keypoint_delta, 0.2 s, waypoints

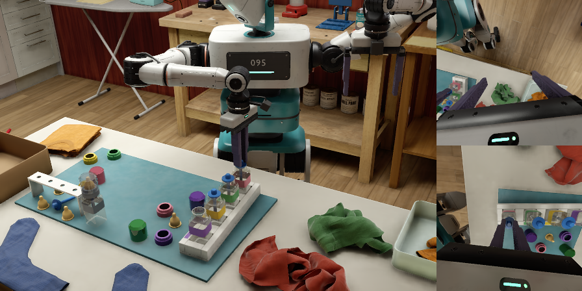R 30 768 1313, 0 100 0, -59 0 -81, 20. L 416 586 1372, 0 100 0, 99 0 -12, 128. Base. Camera 916, -2 48 88, 100 5 0

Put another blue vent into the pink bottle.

R500500500507500510493500490 B500500500
